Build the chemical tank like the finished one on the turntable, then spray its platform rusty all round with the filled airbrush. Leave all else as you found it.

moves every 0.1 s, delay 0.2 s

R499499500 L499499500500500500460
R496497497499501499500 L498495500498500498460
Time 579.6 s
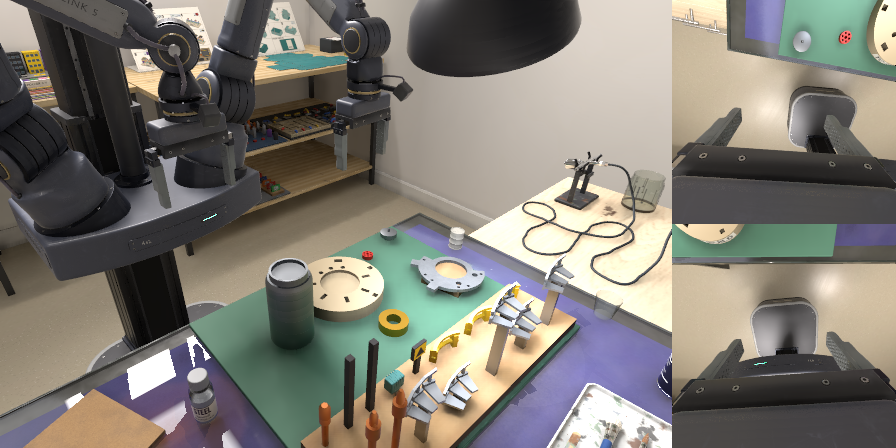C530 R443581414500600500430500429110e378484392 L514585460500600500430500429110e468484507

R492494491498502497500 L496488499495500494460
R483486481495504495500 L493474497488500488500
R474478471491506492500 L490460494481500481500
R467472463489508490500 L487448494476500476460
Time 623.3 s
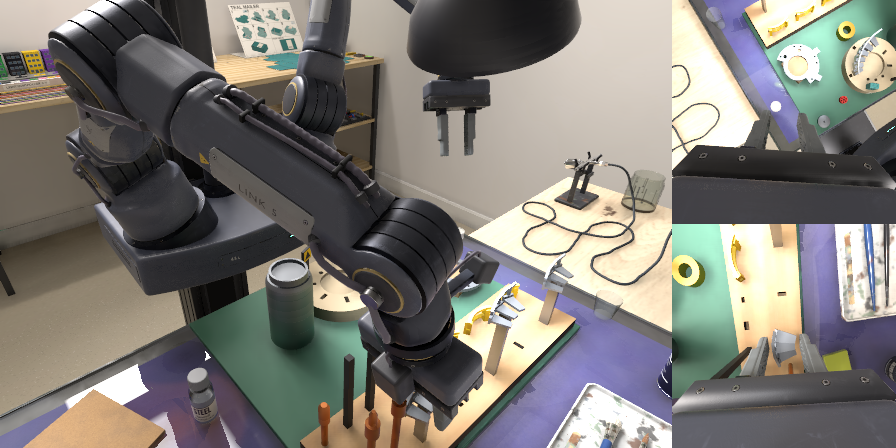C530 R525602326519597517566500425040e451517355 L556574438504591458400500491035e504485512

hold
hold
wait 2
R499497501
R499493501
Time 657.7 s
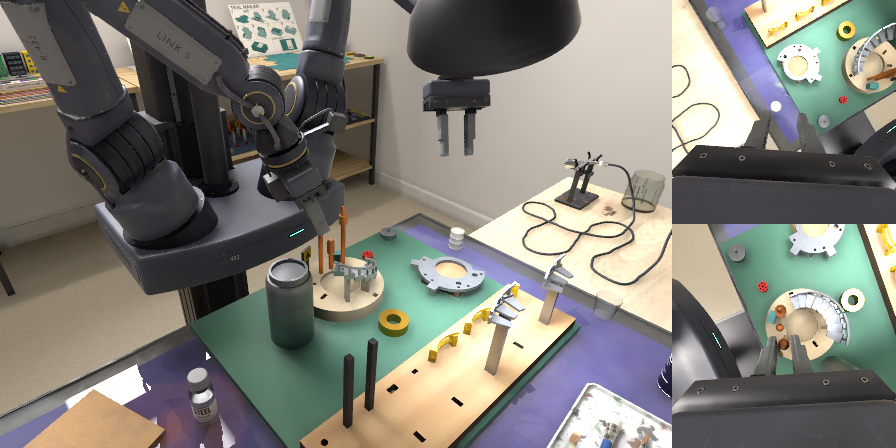C530 R495591401533594514539500408021e417485381 L556574438504591458400500491035e504485512

R499491501 L501498494501502500500
R499482500 L503498485503506500500
R498468498 L509501468506513500500
R494458493500502499500 L514505452509520500500
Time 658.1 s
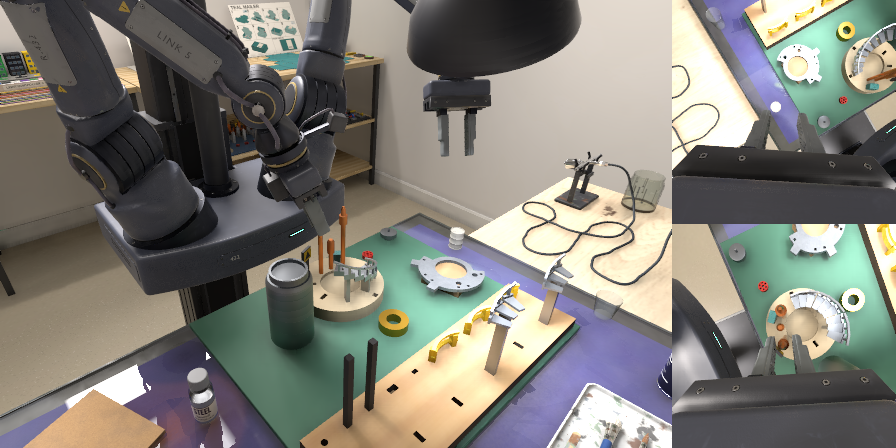C530 R495589401533594514539500408021e415484382 L557573437503591459400500493040e506484509

R482466478501508499500 L517507442511524499500
R469481463501513499500 L518508439512526497500
R460493453501516498500 L519508437511526496500e525514417
R458497451500517498500 L520508437511526495500
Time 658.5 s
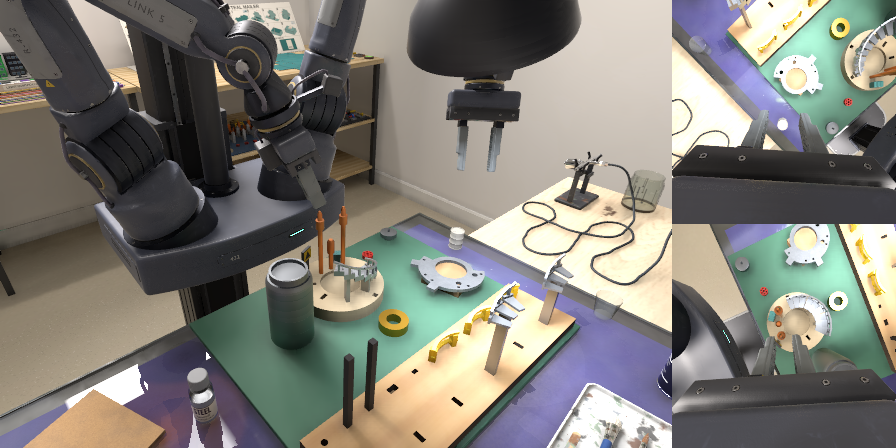C530 R490575395534593512532500405021e399482389 L563575417494596472402500521040e519483478

R458499451500518498500 L521507439510526494500
R459499451500518498500 L522507440509525493500
R459499450500518498500 L522508442508524493500
R459499451500517499500 L520508447507522493500
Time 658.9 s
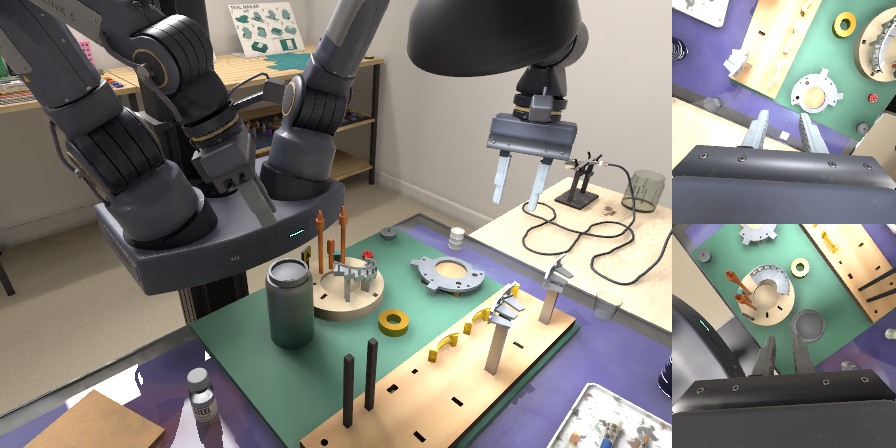C530 R474574375539592503508500400021e386483401 L572579392493599490417499555040e528494448

R459499451499517499500 L514511463505515495500
R463499456499516499500 L507512482502507497500
R472499468499512499500 L502508497500502498500
R482499480499508500500
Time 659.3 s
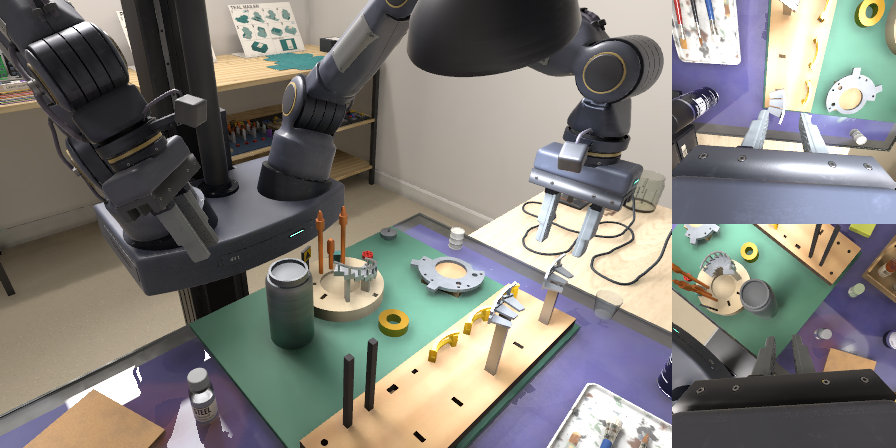C530 R458574355541591494485500401021e384483407 L578583373499600501434498575040e532507432

R492500491 L500499501
hold
R500500500500500500500
hold
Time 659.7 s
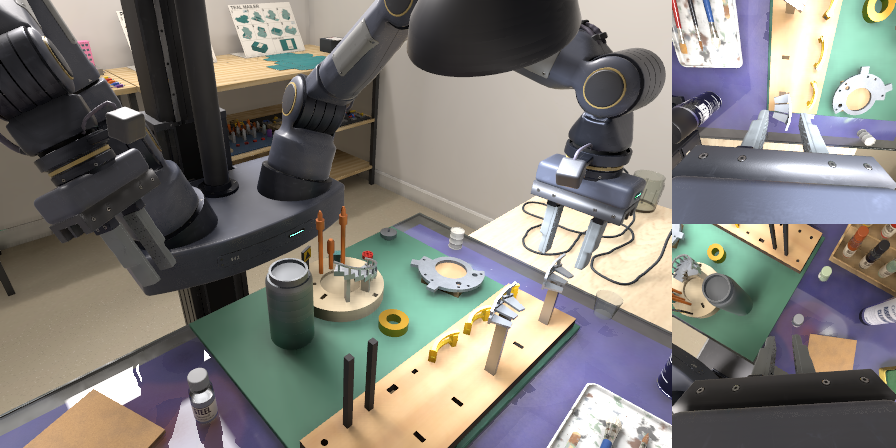C530 R451574347541591489475500403021e384482407 L579585372500600501435499576040e532507432

L500499501
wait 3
R501499502 L500500502
hold
hold
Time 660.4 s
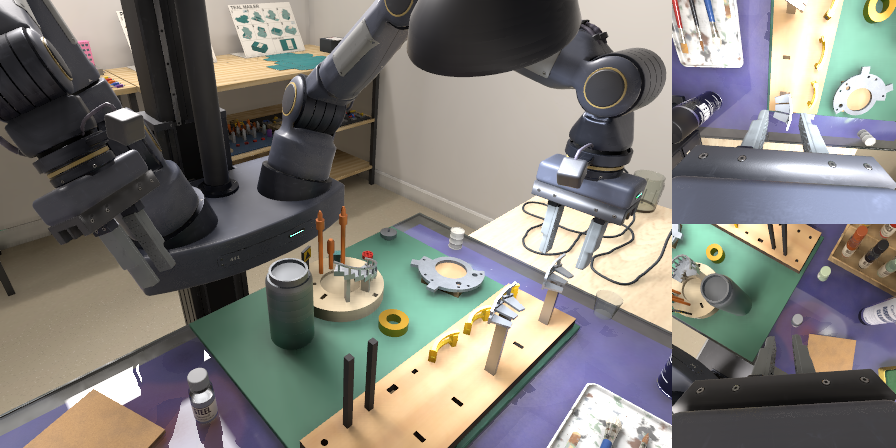C530 R451574347541591489475500403021e384482407 L579585372500600500435500576040e532507432

L500499501
hold
L500502501
L501508500
L501516500
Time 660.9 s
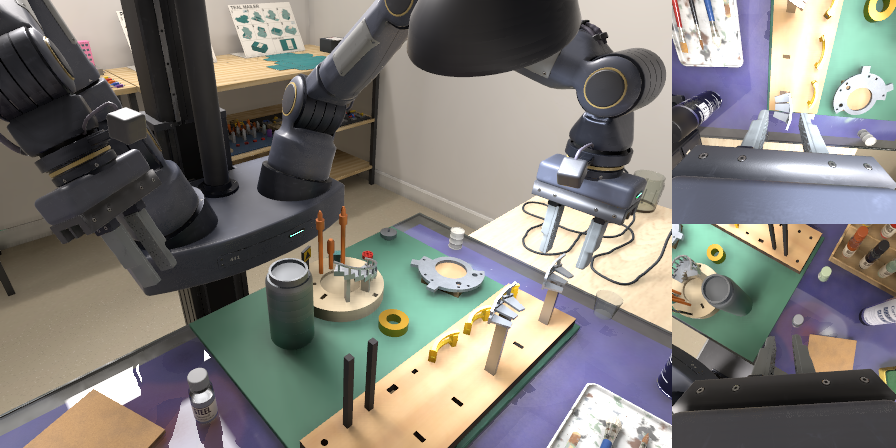C530 R452574347541591489475500403021e384482407 L579585373500600500435500576040e532507432

L500523501
L499524501
L499519501499500500500
L499511501
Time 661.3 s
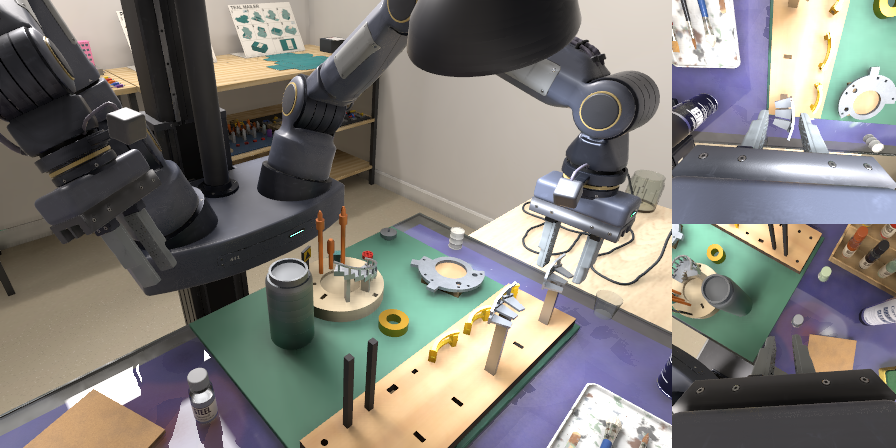C530 R452574347541591489475500403021e384482407 L579594373500600501435499576040e533510430

hold
hold
L500499501500500500485
hold
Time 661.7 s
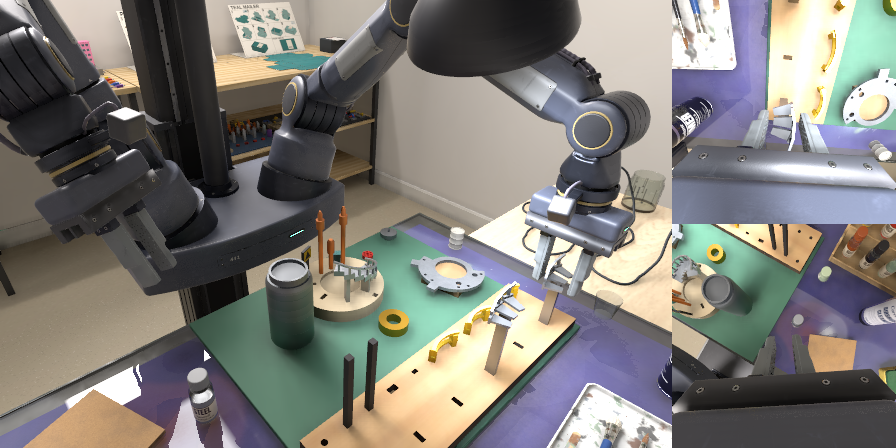C530 R452574347541591489475500403021e384482407 L579597373500600500434500576040e534510430

hold
hold
hold
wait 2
L499496501
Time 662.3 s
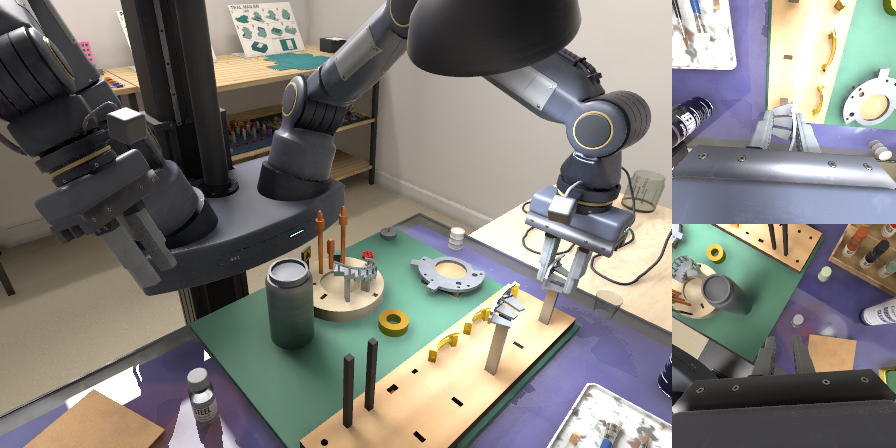C530 R452574347541591489475500403021e384482407 L579597373500600500435500576027e534510430

L499492501
L499488501
L499488501
L500492501
L500496500
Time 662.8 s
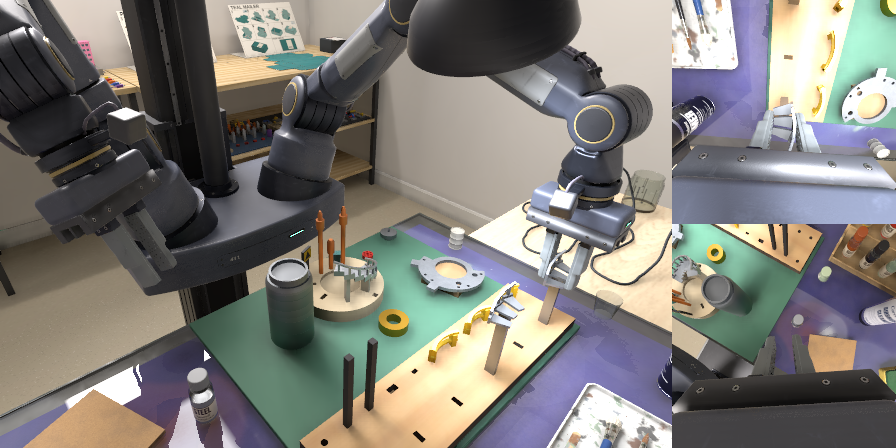C530 R452574347541591489475500403021e384482407 L579594373500600500434500576027e533509431

hold
hold
hold
hold
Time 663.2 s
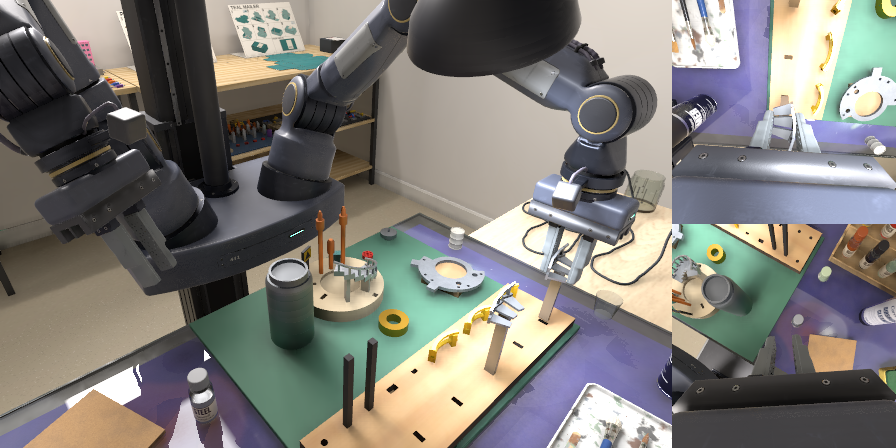C530 R452574347541591489475500403021e384482407 L579592372500600500434500576027e533509431

L498492502500499500500e495497499
L495484505500495500500
L482478516500482500500
L468478527500467500500
L452480532500457499500
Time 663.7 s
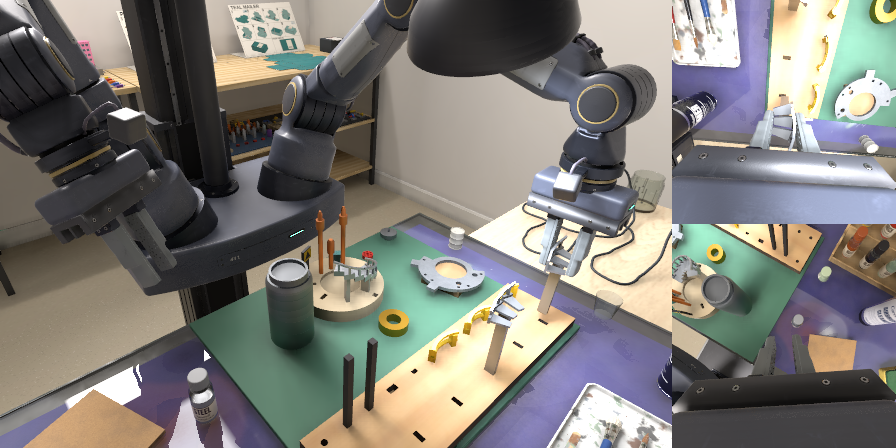C530 R452574347541591490475500403021e384482407 L577587375500600500427500568027e529505433

L443484531501452500500
L436486526501451500500
L434486520501453500500e454474523
L432482512500457500500e455479521
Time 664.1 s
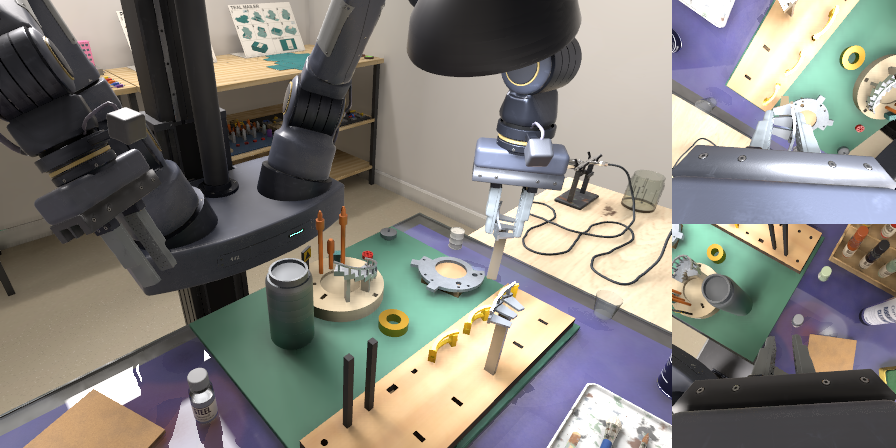C530 R451574347541591490475500403021e384482407 L555580387500600500401500511027e514489445

L434478506500462501500e459484520
R500500501 L432476501500465501500
L433480498501467501500
L432489494501468501500
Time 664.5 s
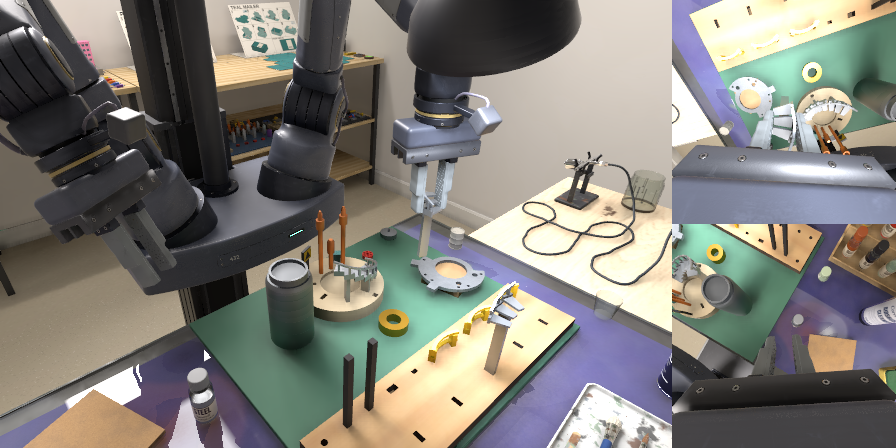C530 R452574347541591490475500403021e384482407 L528572389500600500410500457027e496482454

L434500493501469501500
L443516493500474500500
L459529495500482500500
L477536498501490500500
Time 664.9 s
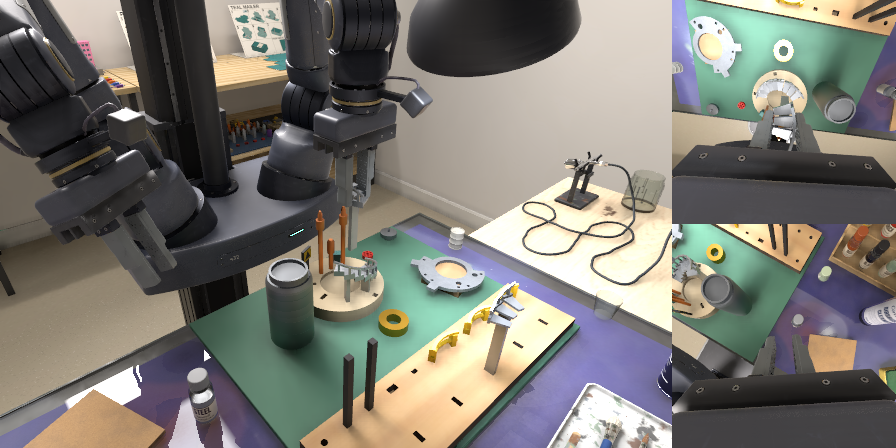C530 R451574347541591490475500403021e384482407 L502572386500600501435500424027e482481455

L490536500e487510480
L499531501500499500500e493509483
L501524501500500500500
L500514501
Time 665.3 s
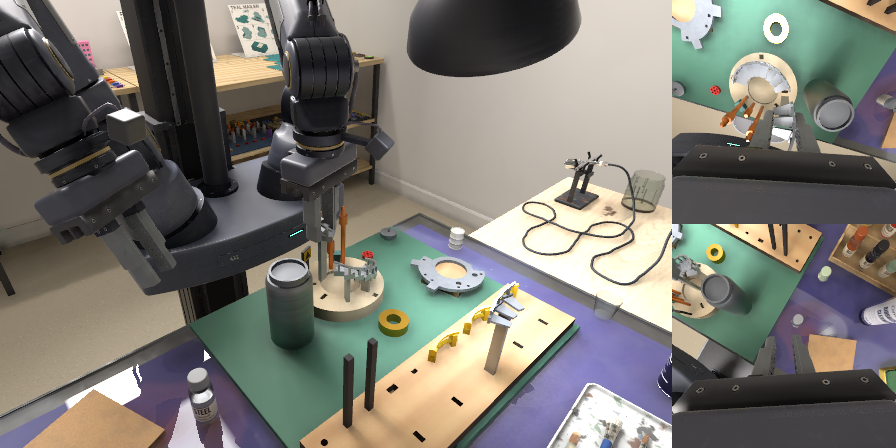C530 R451574347541591490475500403021e384482407 L496587385500600502442502418027e476485447

L500507501
hold
hold
L500500501
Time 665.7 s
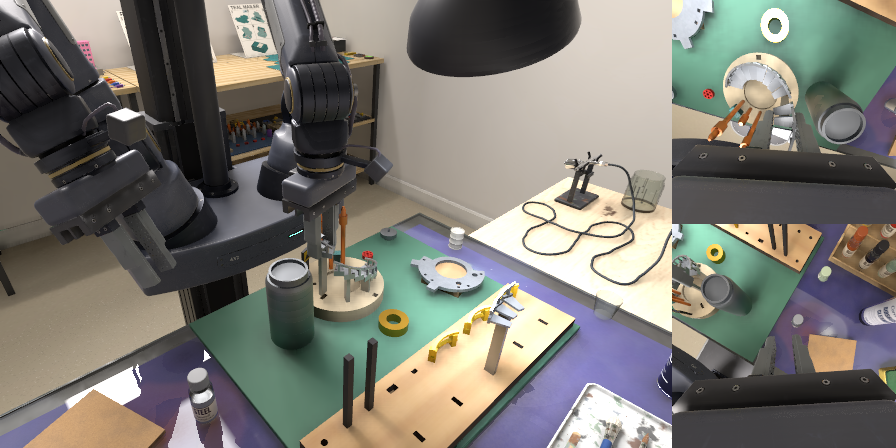C530 R451574347541591489475500403021e384483407 L496591385500600502442502418026e476486445

hold
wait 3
L501500502
L501502502
L500504501
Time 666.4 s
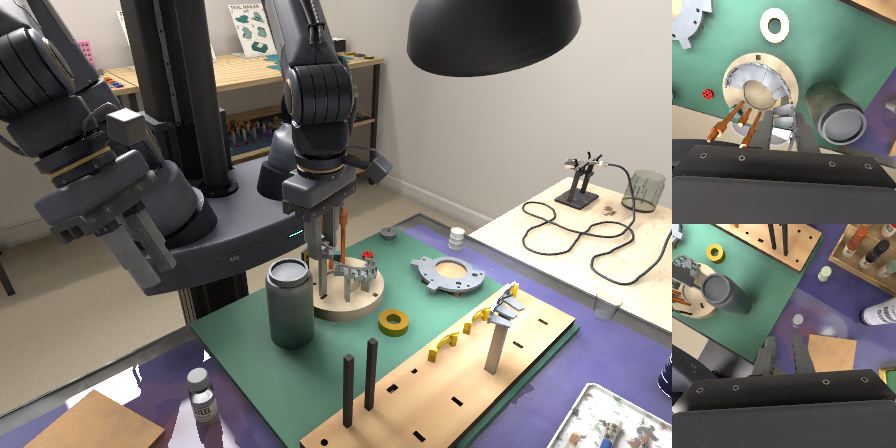C530 R451574347541591490475500403021e384483407 L496591385500600502442502418026e476486445

L500507501
L500510501
L500511501
L500511501
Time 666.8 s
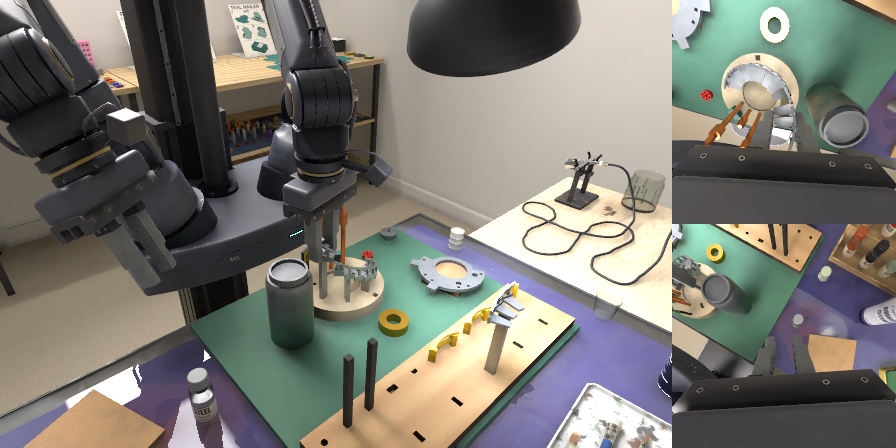C530 R451574347541591490475500403021e384483407 L496593385500600502442502418027e476487443

hold
L500502502
hold
hold
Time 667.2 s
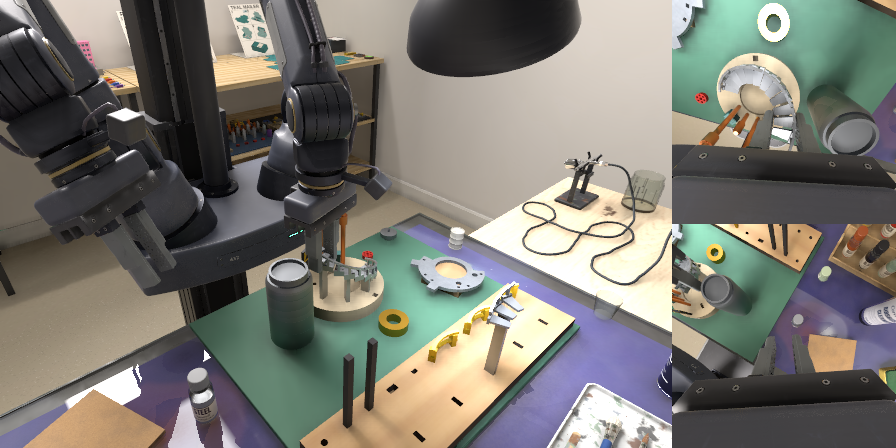C530 R451574347541591490475500403021e384482407 L496597385500600502442502418027e476488441

L500500501500500499508
hold
hold
hold
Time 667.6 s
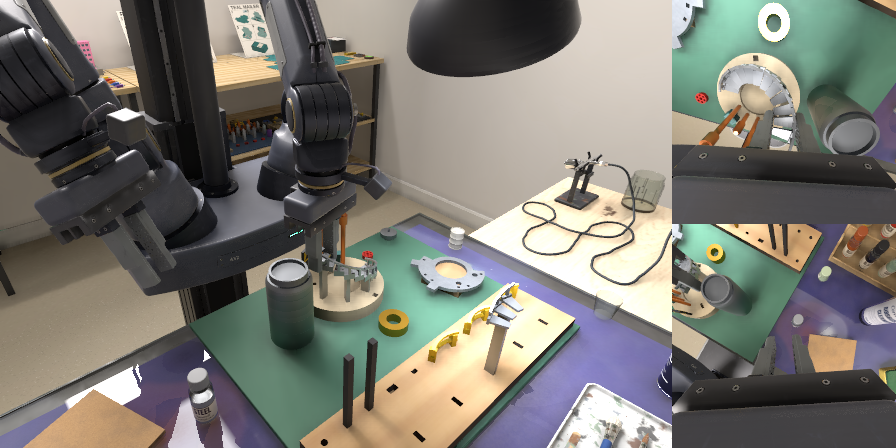C530 R451574347541591490475500403021e384483407 L496597385501600502442502418028e475488441

L500495501
L500488501499500501500
R504498501500499500519 L501473502499501501500
R511496502500497499500 L502458503498501500500
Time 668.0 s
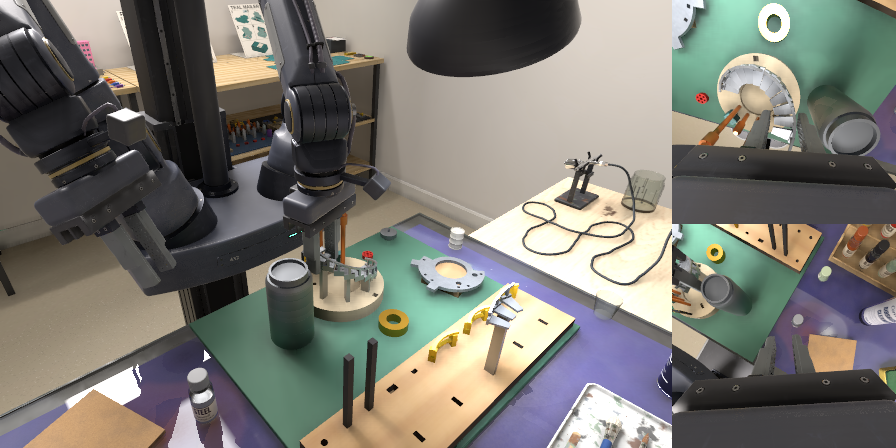C530 R451574347541591490475500403021e384483407 L496596385501600502442502418035e476487442

R526496502499493498500 L512456511497505499500
R545498502499488496500 L528467525496511496500
R561500502499484495500 L543483538495516494500e525484546
R569501502499482494500 L549492542493519493500e530487550
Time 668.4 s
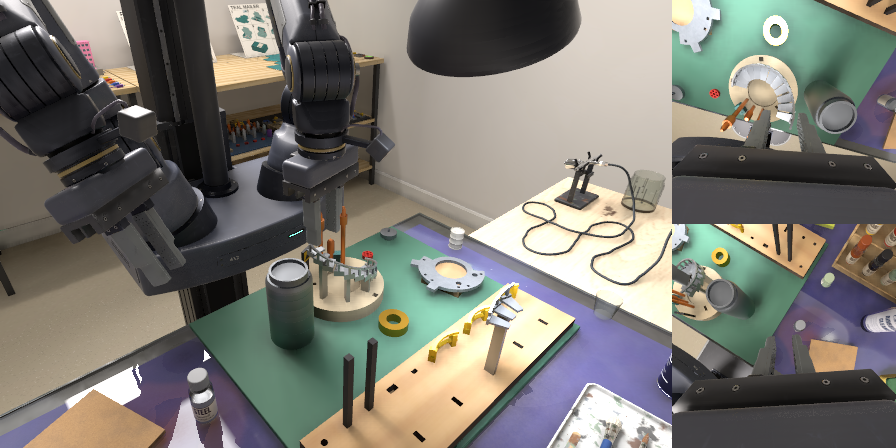C530 R458573347543590492482500402031e387482400 L499581388501600499438500421035e481481456

R570501502499482494500 L549495543492519493500
R572501503500481494500 L550495544492520493500
R570500503501481494500 L549495543492520494500
R566500503501482494500 L546496540492518495500
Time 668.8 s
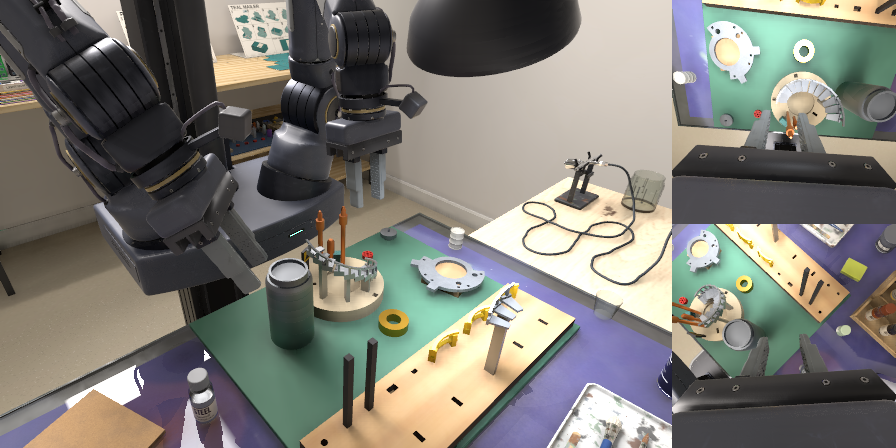C530 R486574348551586503506500400040e402485382 L518577405509599487420499440035e495477479

R564500502501483494500 L544496539492518495500
R566500503501482494500 L545496540492518495500e554542581
R568500502502482493500 L547495542491519496500e540551579
R568500502502481494500 L545495541491518497500e525554571
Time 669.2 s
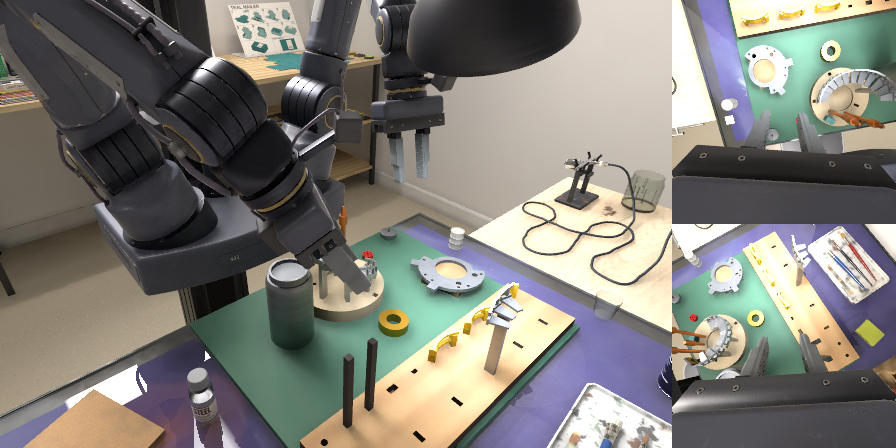C530 R513574349554582519532501405040e420493366 L537576421510596473407499464035e519489510

R566500502502482494500 L538495535492515497500e516550555
R565501502503482494500 L528496526495511498500
R554503501503485495500 L517497516497507499500
R533508500502491497500 L507498507
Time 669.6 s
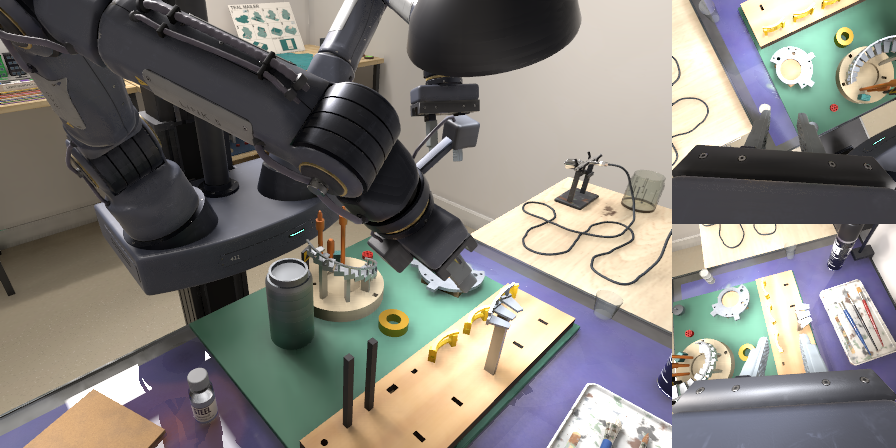C530 R541575350553577536556500417040e443509356 L554574436505591459401500486035e526508534

R514508500500496498500
R502504500
hold
hold
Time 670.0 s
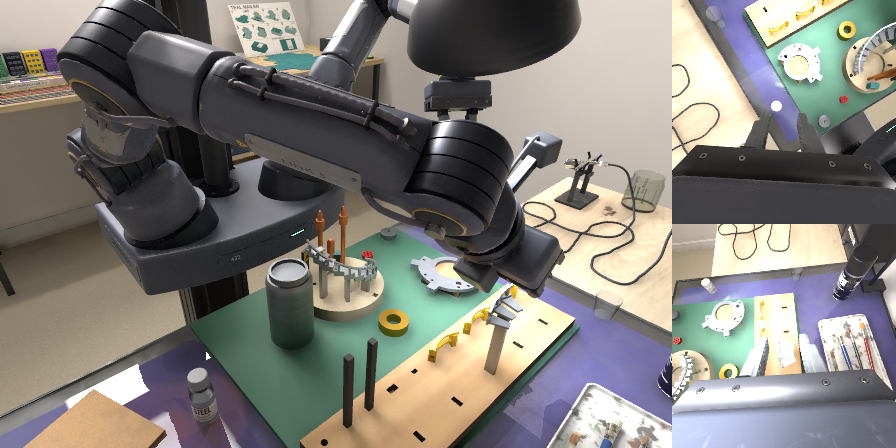C530 R554578351550574544566500425040e453519355 L557574439504591458400500491035e527511536

R499499499
hold
hold
L498498499
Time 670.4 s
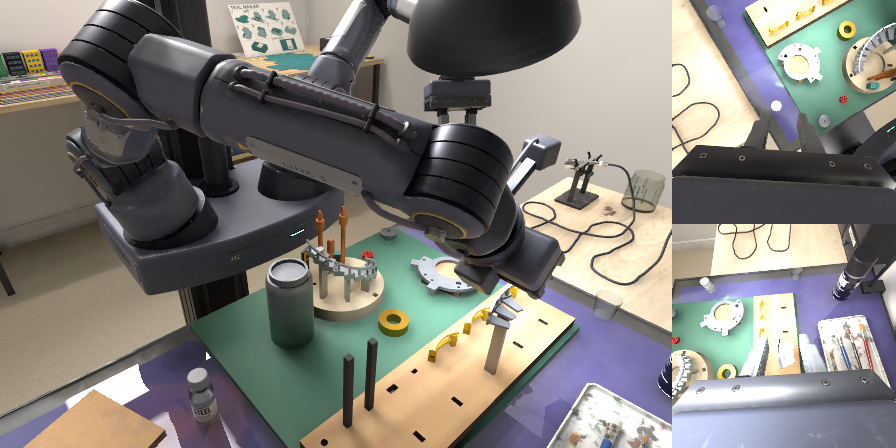C530 R554578350551574544565500424040e453519355 L557574439504591458400500490035e527511536

hold
L498499499
hold
hold
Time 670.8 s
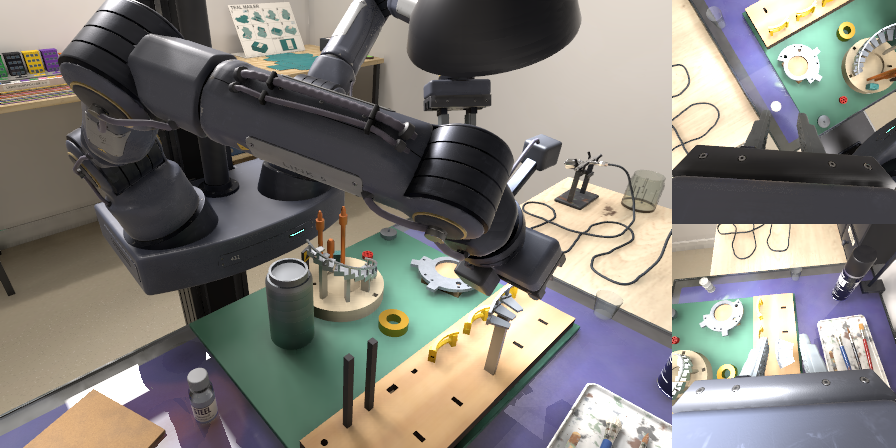C530 R554578350551574543565500424040e453519355 L557574438504591458400500490035e527510536

R498506501
R497514501
R497522500
R498526500
R499524500
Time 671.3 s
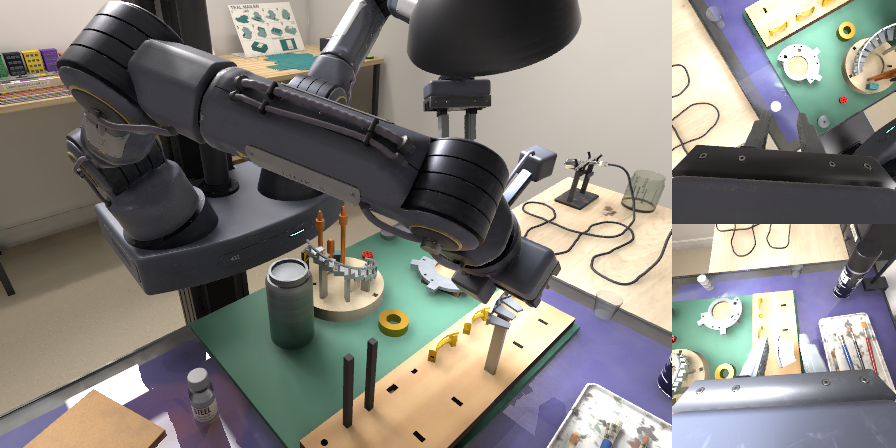C530 R553583350551574543565500424040e453520353 L557574438504591458400500490035e527510536

R499518500
R499508500
R499503501
hold
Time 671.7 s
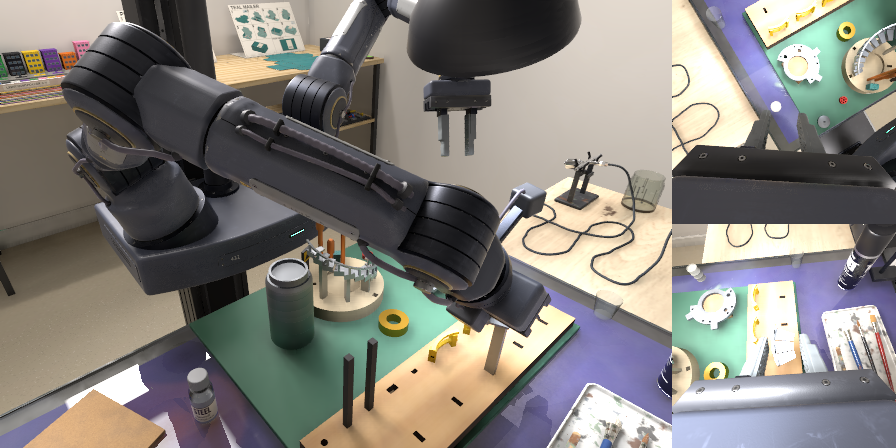C530 R553591350551574544565500424040e454524352 L557574438504591458400500490035e527510536

R498499501500500500485
hold
R499499500
hold
hold
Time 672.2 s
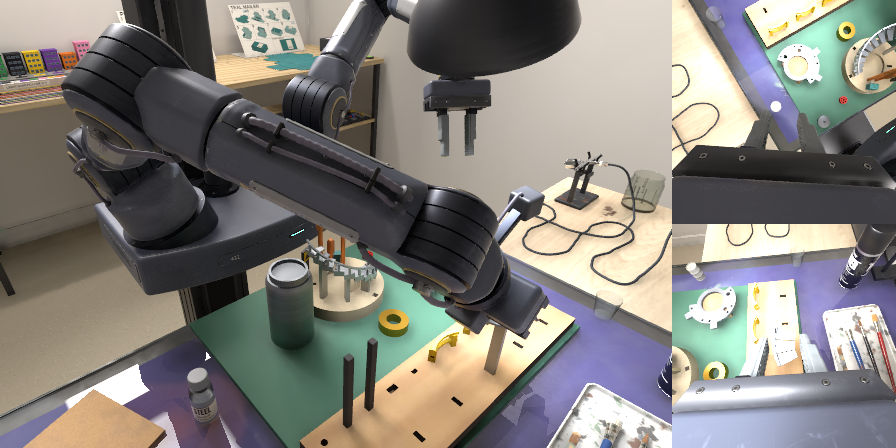C530 R553591351551574544565500424040e453523352 L557574438504591458400500490035e527510536

hold
hold
hold
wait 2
R499497500
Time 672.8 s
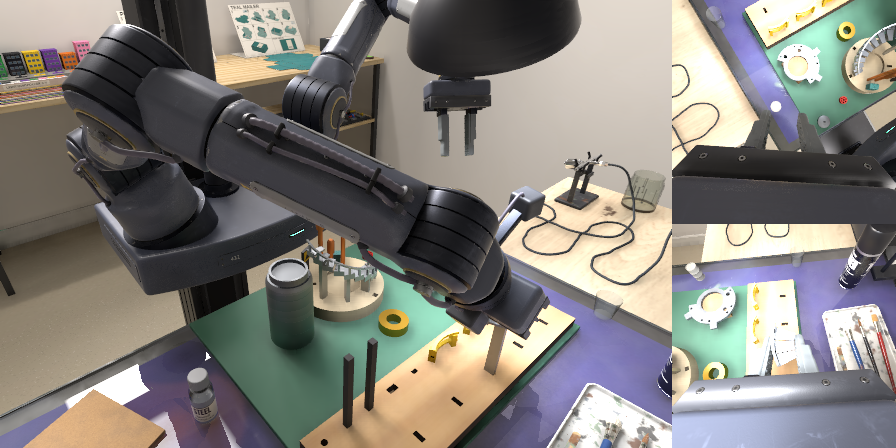C530 R553591351551574543565500424027e454524352 L557574438504591458400500490035e527510536

R499493500
R499490500
R498488500
R498490500
hold
